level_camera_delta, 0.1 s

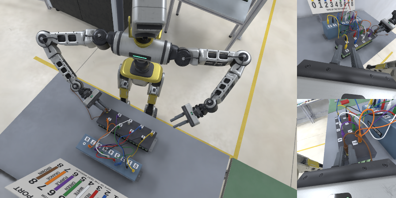R -166 980 415, 78 38 -50, -54 -1 -84, 12. L 216 869 302, -83 47 -32, -36 0 93, 26. Base. Camera 1102, 8 89 45, 100 -9 0

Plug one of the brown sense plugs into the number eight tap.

R500503500500500500489 L500500500 B500500500
